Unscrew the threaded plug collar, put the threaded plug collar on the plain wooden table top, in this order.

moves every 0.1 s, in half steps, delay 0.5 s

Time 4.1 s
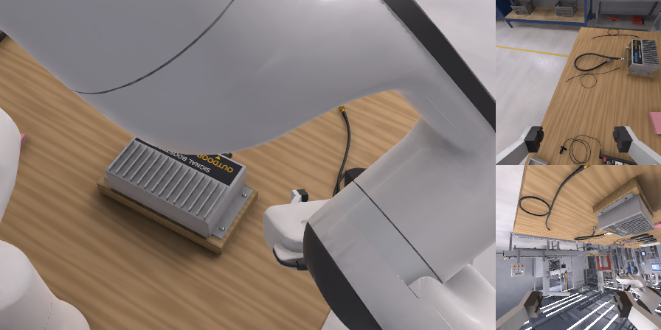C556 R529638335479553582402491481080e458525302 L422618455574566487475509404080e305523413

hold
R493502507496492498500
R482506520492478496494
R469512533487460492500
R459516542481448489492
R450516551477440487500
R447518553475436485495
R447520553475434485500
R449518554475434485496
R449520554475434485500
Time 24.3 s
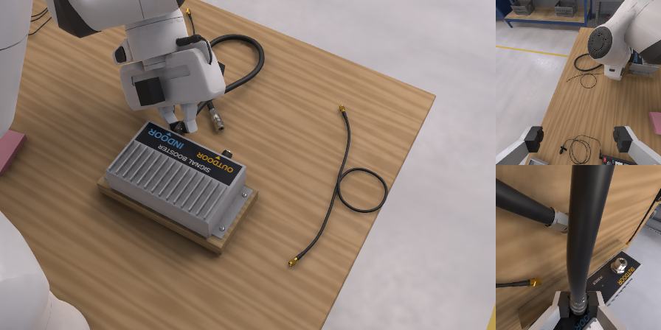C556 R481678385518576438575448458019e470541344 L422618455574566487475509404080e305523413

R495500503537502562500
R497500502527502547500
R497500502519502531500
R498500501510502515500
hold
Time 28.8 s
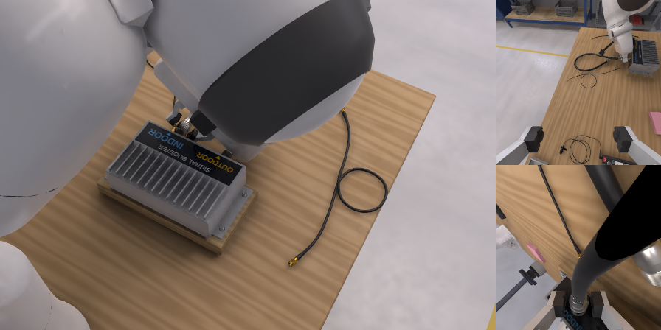C556 R479678386433573485572557459028e494547320 L422618455574566487475509403080e305523413

R503496501457496423500e456512566
R504496499464496433500
R504498499474498450500
R501498502482498466472
R500498500490498482500
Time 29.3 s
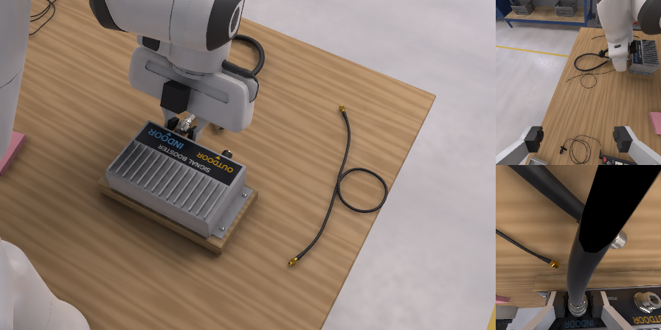C556 R480678385494586450584478451028e473539339 L422618455574566487475509404080e305523413

R500500500496496493500
R500502500499498498500
R500502500502500503500
R498502501514500527500
R497504502528500551500
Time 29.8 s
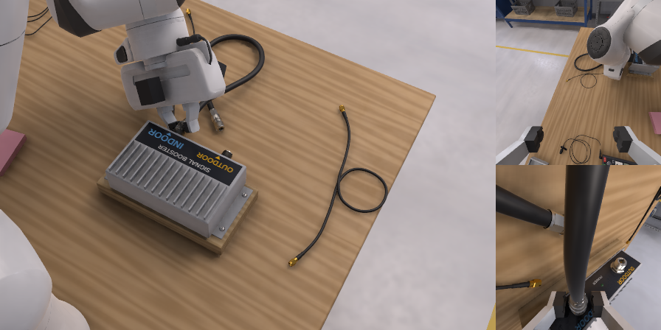C556 R481677385527569433567436461020e467544350 L422618455574566487475509403080e305523413

R496504501539500568500
R494504502543500577500
R494502502544500579500e559500434
R495502503544500576500e576518434
R494502502541502571500
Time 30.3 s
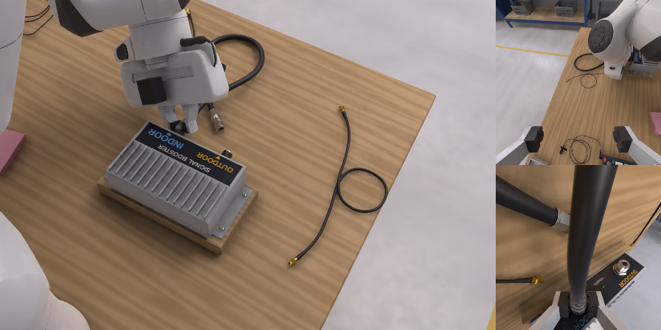C556 R481678385513579440578455456019e469540344 L422618455574566487475509404080e305523413

R495502503537502565500
R497500502528502549500
R497500502520502533510
R497500502511502517509
R498502501504502507500
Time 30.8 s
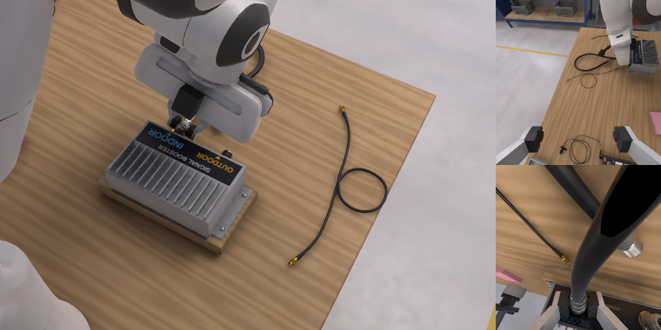C556 R480678386449583476581537455019e486542326 L422618455574566487475509403080e305523413

hold
R500500500498500497500
R500500500486500476500
R502502499473500453500
R503500498462500434500
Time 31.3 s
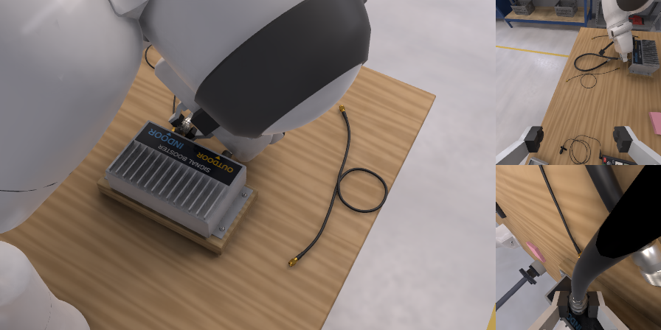C556 R479677386428568488567564463028e497549319 L422618455574566487475509404080e305523413

R505500497456500421500
R503498501456498417500e418474565
R503498501455496419500e441496562
R504498499458496424500e456510564
R504496499463498431500
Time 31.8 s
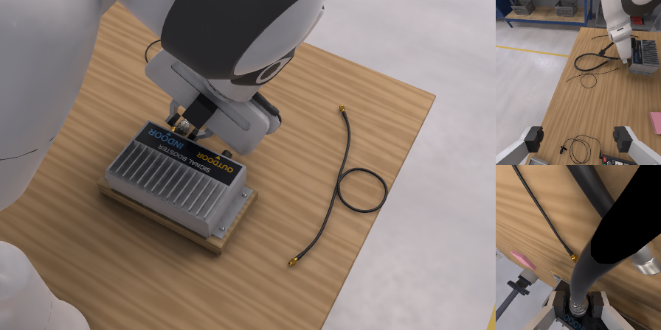C556 R480678385451584474582533453028e485541328 L422618455574566487475509404080e305523413

R503498501470498445500
R503498501479496461472
R502498499488498479500
hold
hold
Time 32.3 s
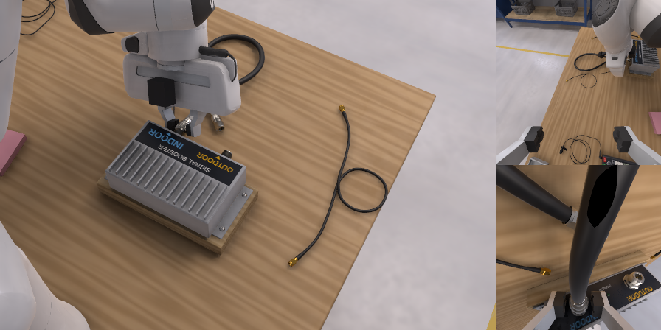C556 R481678385513578439576453456028e469541345 L422618455574566487475509404080e305523413

R498500501501498502500
R498502501512498521500
R497502502526500545500
R496502501537500565500
R495502503543500577500
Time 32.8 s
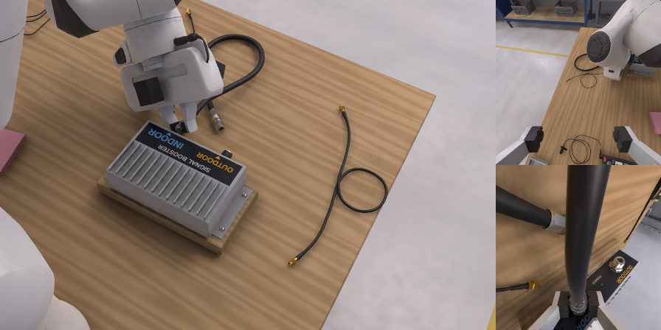C556 R481677385527568432566436462019e467544351 L422618455574566487475509403080e305523413

R495502503544500579500e556496433
R495500503544500576500
R495500503541500571500
R495500503537502565500
R497500502530502552500
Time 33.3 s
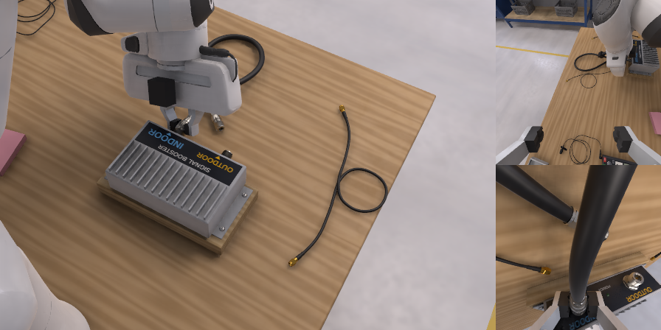C556 R480678385490588453586485452019e472538338 L422618455574566487475509403080e305523413

R497500502522500536500
R498500501512500521500
R498500501
hold
hold
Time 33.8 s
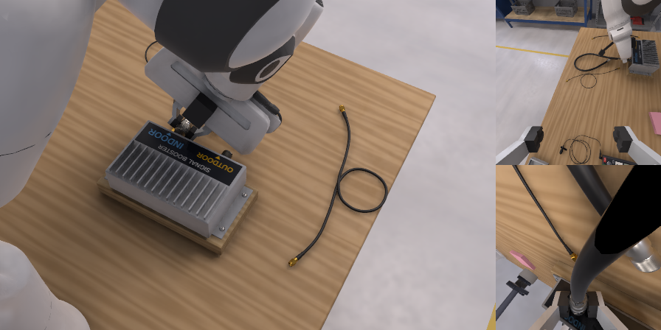C556 R479678386435574484573556459019e492546322 L422618455574566487475509404080e305523413

R500500500500500500510
R500500500500500500509
hold
hold
R500500500497500492500
R502502499484500470500
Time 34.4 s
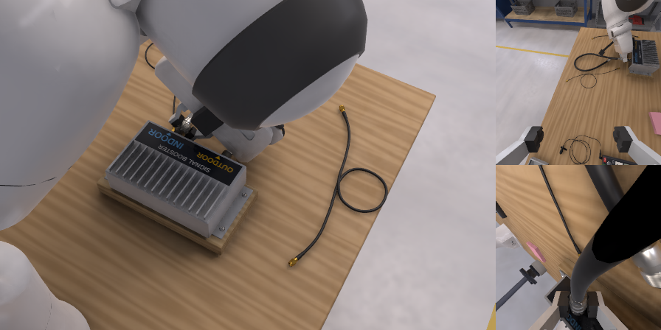C556 R479677386428568488567564463019e496549320 L422618455574566487475509404080e305523413

R502502499469500446500e429452545
R502502499459500429500e412452559
R503500498455500419500e411464565
R504498499454498418500
R503498498456496421500
